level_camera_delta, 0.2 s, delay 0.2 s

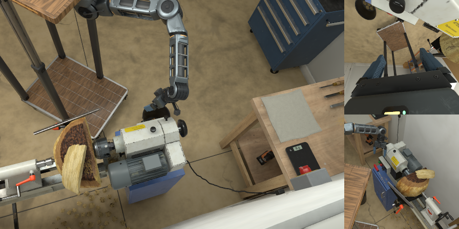R 94 1202 594, -41 89 19, -59 -10 -80, 94. Camera 2394, 14 91 40, 99 -15 0

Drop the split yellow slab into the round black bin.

R416455419476529500500
